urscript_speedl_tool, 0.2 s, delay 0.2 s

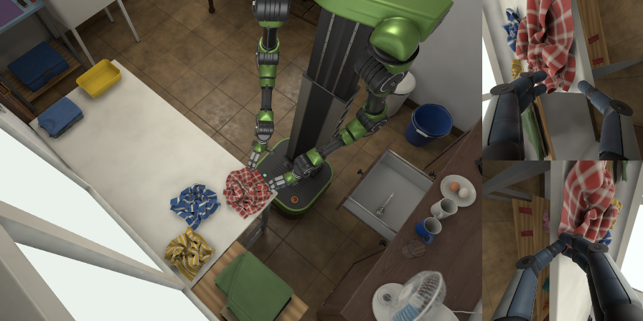R 7 1569 691, -38 57 -72, -27 -82 -51, 0, tips 0 -4 146, 12 4 147, -12 3 147. L 115 1540 564, -75 62 -23, 59 79 18, 47, tips 0 32 145, 12 -32 147, -12 -32 147. Base. Camera 1827, -3 91 42, 100 3 0

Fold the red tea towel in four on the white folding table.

speedl(in_tool([0.000, 0.000, 0.000, 0.00, 0.00, 0.00]), a=5) # right
rq_move(255) # right
set_thumb([0.000, 0.000, 0.000]) # right
set_index([0.000, 0.000, 0.000]) # right
set_middle([0.000, 0.000, 0.000]) # right
speedl(in_tool([-0.021, 0.009, 0.003, -0.10, 0.38, 0.35]), a=5) # left
rq_move(196) # left
set_thumb([0.000, -0.025, -0.006]) # left
set_index([0.000, 0.018, -0.004]) # left
set_middle([0.000, 0.018, -0.004]) # left
set_base([0.000, 0.000, 0.00])
